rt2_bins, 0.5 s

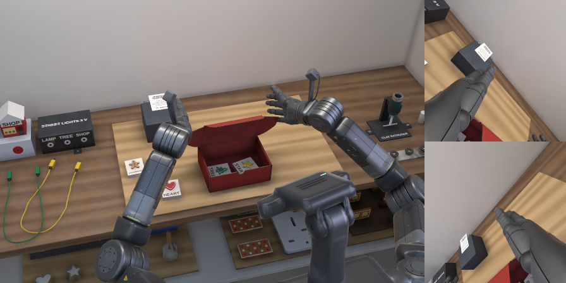R 704 -124 1030, 45 86 -23, 74 -51 -45, 29, tips 56 104 74, 27 143 97, 5 153 102, -17 144 99, -40 124 84. L 714 17 1030, 32 -92 -23, -80 -40 45, 29, tips 56 -104 74, 27 -143 97, 4 -153 102, -18 -145 97, -39 -121 87. Base. Camera -382 370 1986, 70 -24 -67, -32 -95 0

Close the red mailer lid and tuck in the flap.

0 111 144 124 129 129 124 177 128 128 128 128 128 128 128 128 128 128 128 128 128 128 128 109 115 124 127 128 133 178 128 128 128 128 128 128 128 128 128 128 128 128 127 127 126 128 128 128
